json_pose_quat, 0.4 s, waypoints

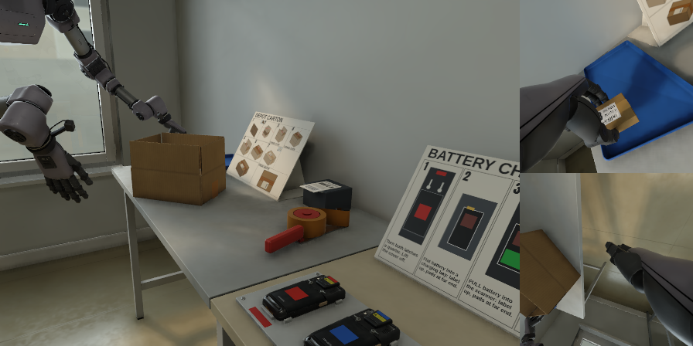R 443 -108 192, -36 92 -14, 13 -10 -99, 30, tips 56 104 74, 30 143 97, 5 154 102, -20 144 97, -44 122 85. L 273 605 82, 1 -13 -99, -69 -72 9, 47, tips 14 -16 124, 23 -78 125, 5 -78 125, -11 -40 61, -27 -38 56. Base. Camera 1283 -845 434, -36 89 -26, 93 38 1
{"right": {"position": [0.443, -0.108, 0.192], "rotation": [0.650, -0.734, -0.172, 0.093], "gripper": 0.030, "thumb": [0.056, 0.104, 0.074], "index": [0.030, 0.143, 0.097], "middle": [0.005, 0.154, 0.102], "ring": [-0.020, 0.144, 0.097], "little": [-0.044, 0.122, 0.085]}, "left": {"position": [0.273, 0.605, 0.082], "rotation": [0.060, 0.926, -0.371, 0.027], "gripper": 0.047, "thumb": [0.014, -0.016, 0.124], "index": [0.023, -0.078, 0.125], "middle": [0.005, -0.078, 0.125], "ring": [-0.011, -0.040, 0.061], "little": [-0.027, -0.038, 0.056]}, "base": [0.000, 0.000, 0.000]}

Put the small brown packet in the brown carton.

{"right": {"position": [0.443, -0.109, 0.192], "index": [0.030, 0.143, 0.096]}, "left": {"position": [0.326, 0.529, 0.129], "rotation": [0.042, 0.884, -0.465, 0.040], "gripper": 0.032, "thumb": [0.016, -0.033, 0.121], "index": [0.022, -0.069, 0.124], "middle": [0.005, -0.069, 0.123], "ring": [-0.011, -0.041, 0.058], "little": [-0.027, -0.038, 0.053]}}
